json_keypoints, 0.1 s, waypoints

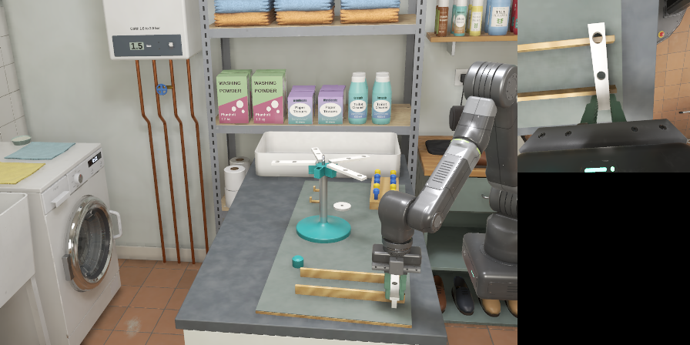R 421 359 44, 0 0 -100, -100 7 0, 21. Base. Camera 544 1570 819, 15 -92 -36, -99 -14 -4
{"arm": {"points": [421.6, 359.1, 163.9, 441.6, 357.7, 43.9, 401.0, 360.8, 44.0]}, "base": [0.0, 0.0, 0.000]}

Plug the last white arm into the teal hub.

{"arm": {"points": [421.3, 359.4, 203.9, 431.3, 358.6, 83.9, 411.3, 359.9, 83.9]}, "base": [-0.2, -0.1, 0.000]}
